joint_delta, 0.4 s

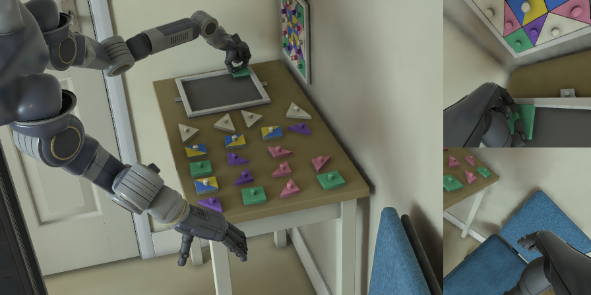R joints -36 36 91 133 -4 -112 -64, 342 -319 92, 0 0 -100, 100 0 0, 96, tips 15 -12 123, 21 106 124, 4 106 125, -13 107 122, -28 104 102. L joints 53 63 -52 36 36 -49 14, 616 601 24, 3 2 -100, -82 -58 -4, 3, tips 18 -33 106, 19 -58 108, 6 -43 69, -10 -40 62, -21 -40 56. Torso joints 528. Base. Camera 227 -1346 1001, 13 83 -54, 97 -21 -9

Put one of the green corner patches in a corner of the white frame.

L487500505467505522488499t501499499i500501499m500500500r500500500l500500500 B500500500
